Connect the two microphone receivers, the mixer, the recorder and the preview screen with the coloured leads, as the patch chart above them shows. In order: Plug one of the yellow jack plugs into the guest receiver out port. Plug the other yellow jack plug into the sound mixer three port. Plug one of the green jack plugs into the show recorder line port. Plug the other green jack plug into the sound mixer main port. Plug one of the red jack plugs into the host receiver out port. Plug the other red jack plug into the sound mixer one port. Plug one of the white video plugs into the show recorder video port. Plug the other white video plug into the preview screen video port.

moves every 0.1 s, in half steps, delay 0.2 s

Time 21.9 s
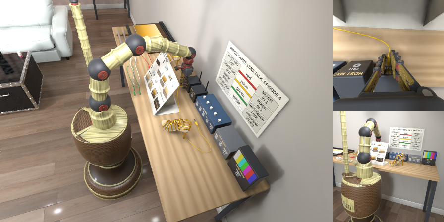C549 R557736521500600499467501594025e473631471

R498496496
R496492496
R498482496
R500474494
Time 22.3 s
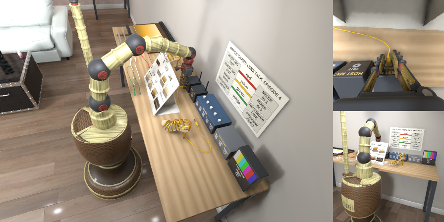C549 R557736521500600499467501594026e473631471

R501462488
R501454480
R506442468
R508438458
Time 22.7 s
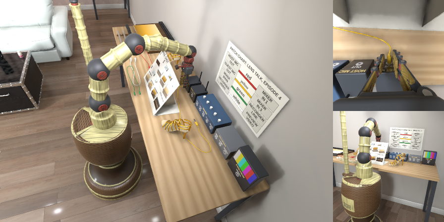C549 R557732520500600499467501594026e472629470

R511434445
R513436437
R516440431
R516446427
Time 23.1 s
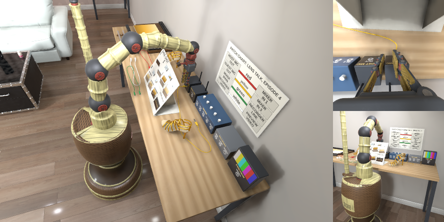C549 R559718510501600500467500594026e468623463

R516454425500498500500
R516464425500494500500
R514476425500486498500
R514486425500476494500
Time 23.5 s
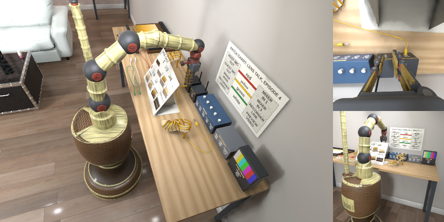C549 R563709498500600500467500594026e467620458

R512492423499466488500
R512496423501460480500
R510496423501454472500
R508496423498448464500
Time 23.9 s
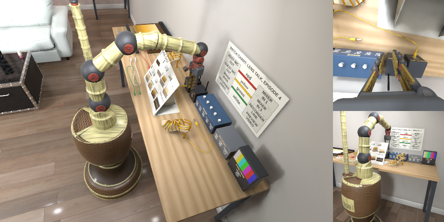C549 R566706482504600501452501588026e464618452

R508498423492446460500
R510504423488448461500
R512512423482450469500
R514520425479450475500
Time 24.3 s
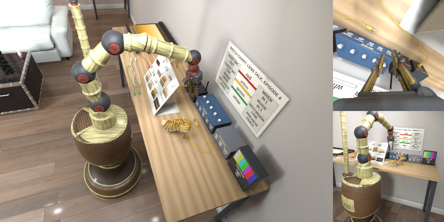C549 R568706466526596505426517565026e450614444

R514530427475450483500
R514538427472452491500
R514546431472452499500
R515550435472452507500
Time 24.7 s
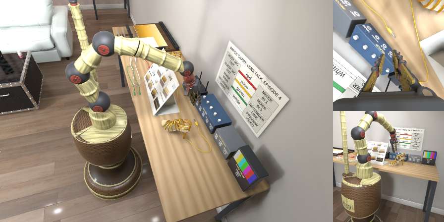C549 R571711451541591504413538531027e443615441

R513552445477454517500
R512552457481458527500
R512546469488466533500e594538493
R511542479492472536500
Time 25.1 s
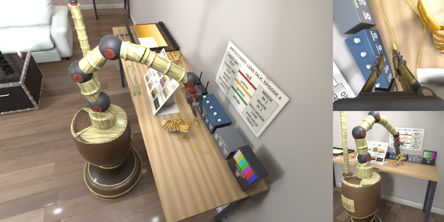C549 R574721438535594501407535492026e452618438

R505532488496482534500
R504522496499490528500
R500512498501496520500
R500506498501500512500
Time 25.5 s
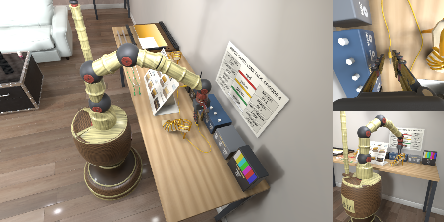C549 R576731433511599500405510471026e471625437

R498500498498500506500
R498498500
R498496502500500500500
hold
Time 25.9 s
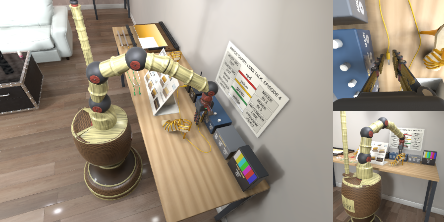C549 R577733433500600500405500469026e478628437

hold
R498498498
hold
hold
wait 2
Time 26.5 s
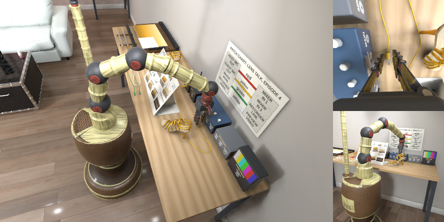C549 R577733433500600500405500469026e478628437

hold
R498508500
R500520502500498500500
R500532502
R502534500500498500500
R498532500
R498526500
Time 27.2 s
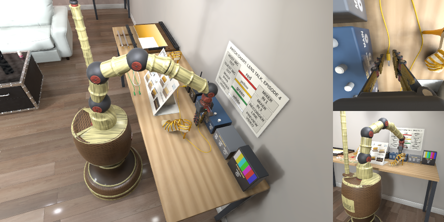C549 R577737434500600500405500468026e480630437

R498518500
R498512498
hold
hold
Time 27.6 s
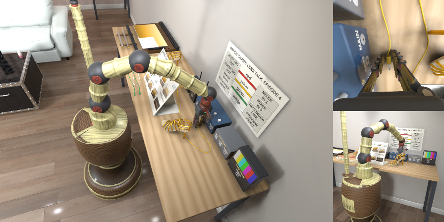C549 R577744434499600500405499468026e482632437

R498500498500500500474
hold
hold
hold
hold
